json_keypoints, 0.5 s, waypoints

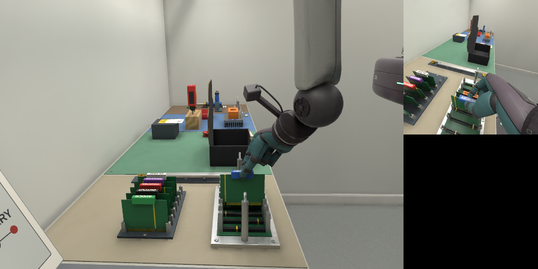R 429 38 128, 50 1 -87, 5 -100 2, 0, tips 15 37 124, 16 58 125, 7 45 63, -10 43 56, -22 42 51. Base. Camera 410 644 385, 18 -95 -27, -98 -17 -3
{"arm": {"points": [368.9, 36.5, 231.4, 428.4, 48.1, 127.4, 429.5, 28.2, 127.7], "thumb": [15.1, 36.5, 124.0], "index": [15.8, 58.0, 125.1], "middle": [6.8, 44.7, 63.0], "ring": [-10.2, 42.7, 56.0], "little": [-21.8, 41.6, 51.0]}, "base": [0.0, 0.0, 0.000]}

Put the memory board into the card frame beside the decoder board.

{"arm": {"points": [369.0, 36.4, 206.6, 428.6, 48.1, 102.6, 429.7, 28.1, 102.9], "thumb": [20.2, 69.4, 107.7], "index": [22.8, 26.0, 108.1], "middle": [6.8, 44.6, 62.5], "ring": [-9.8, 43.1, 56.3], "little": [-21.3, 41.5, 50.6]}, "base": [-0.1, 0.1, 0.000]}
